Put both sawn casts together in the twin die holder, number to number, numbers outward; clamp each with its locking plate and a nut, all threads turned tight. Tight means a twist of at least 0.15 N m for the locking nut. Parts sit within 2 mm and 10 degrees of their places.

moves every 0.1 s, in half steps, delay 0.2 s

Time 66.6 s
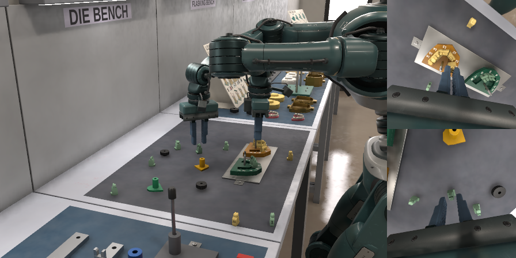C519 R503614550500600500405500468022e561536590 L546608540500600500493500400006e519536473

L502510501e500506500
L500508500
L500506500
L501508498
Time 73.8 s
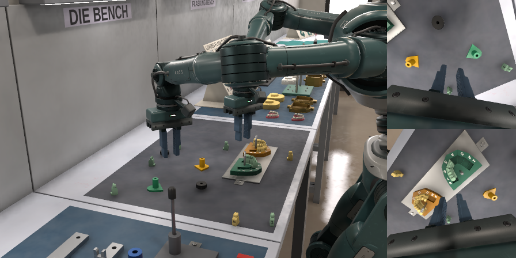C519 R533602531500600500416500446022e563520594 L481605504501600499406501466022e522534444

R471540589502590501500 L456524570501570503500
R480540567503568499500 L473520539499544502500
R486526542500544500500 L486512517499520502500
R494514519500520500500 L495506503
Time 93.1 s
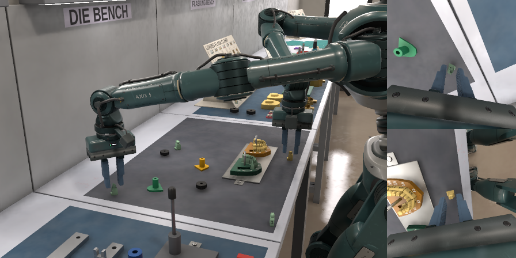C519 R570615533500600501594501467022e563528599 L449616479501600500410501456022e519544461

hold
R500500500500500500478 L502500501500500500478
L500500500
hold
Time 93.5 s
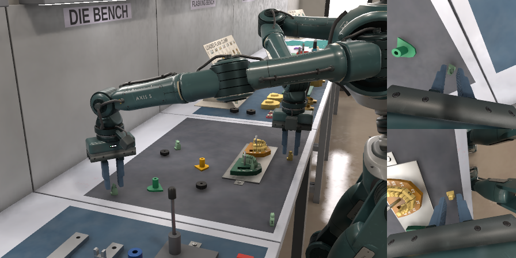C519 R570616533500600501594501467022e563528599 L449617479501600500410501456022e519545462

hold
hold
hold
hold
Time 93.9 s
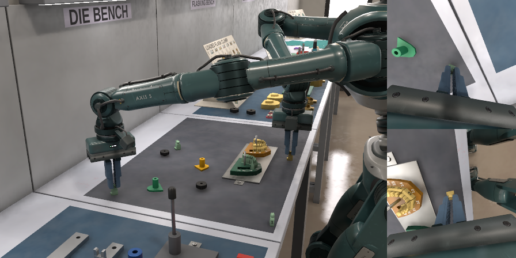C519 R570616533500600501594501467007e563528599 L449617479501600500410501456006e519545461

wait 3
L517486506500510500500
L536468512500522500500
L556452516502536501500
L571446521502546501500
L586444526500554500500
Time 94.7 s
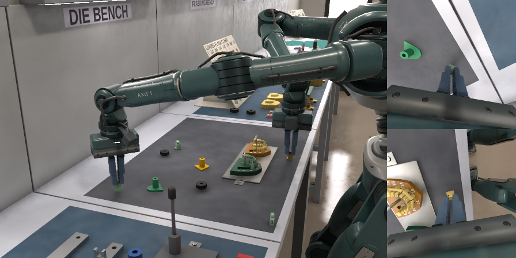C519 R570616533500600501594501467007e563528599 L452614480500600500407500463006e520541454

L605454532499566497500
L622470537499576497500
L630486540501582498500e522484452
L632496540501584498500e517484466
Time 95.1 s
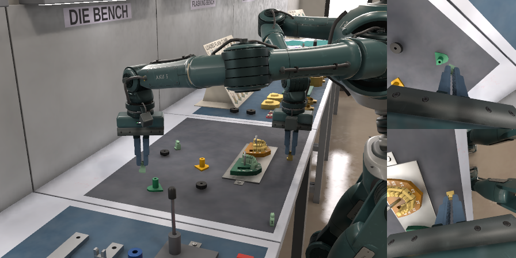C519 R570616533500600501594501467007e563528599 L469603486499600500400499501006e524534437

L634500541501584498500
L632502540499584497500
L632504540499584497500
L629510542500584500500
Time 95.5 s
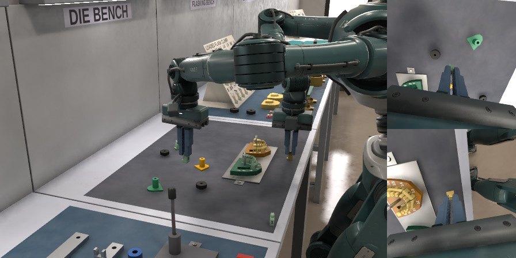C519 R570616533500600501594501467007e563528599 L493601494499600500414499550006e528531429

L626514539500580500500
L613516534501572498500e483500532
L582512524501552498500e486498531
L551508517501532498500e490500526
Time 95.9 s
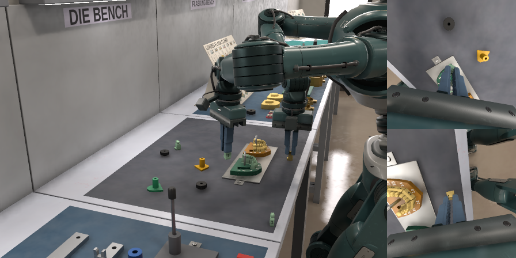C519 R570616533500600501594501467007e563528599 L523603504499600500464500593006e527532431

L523504507500516500500e495506515
hold
L500500500
hold
